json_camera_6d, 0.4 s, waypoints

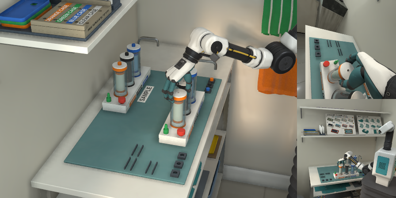R 108 -9 1779, 1 86 51, -87 26 -42, 50, tips 14 14 125, 24 78 126, 7 79 126, -9 40 60, -20 39 54. Base. Camera 1889, -1 -86 -51
{"arm": {"position": [0.108, -0.009, 1.779], "rotation": [0.497, 0.437, -0.750, -0.868, 0.263, -0.422], "gripper": 0.050, "thumb": [0.014, 0.014, 0.125], "index": [0.024, 0.078, 0.126], "middle": [0.007, 0.079, 0.126], "ring": [-0.009, 0.040, 0.060], "little": [-0.020, 0.039, 0.054]}, "base": [0.000, 0.000, 0.000]}

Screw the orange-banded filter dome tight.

{"arm": {"position": [0.108, -0.009, 1.779], "rotation": [-0.169, 0.505, -0.846, -0.986, -0.080, 0.149], "gripper": 0.035, "thumb": [0.018, 0.042, 0.119], "index": [0.023, 0.063, 0.123], "middle": [0.006, 0.062, 0.121], "ring": [-0.010, 0.041, 0.057], "little": [-0.021, 0.040, 0.052]}, "base": [0.000, 0.000, 0.000]}
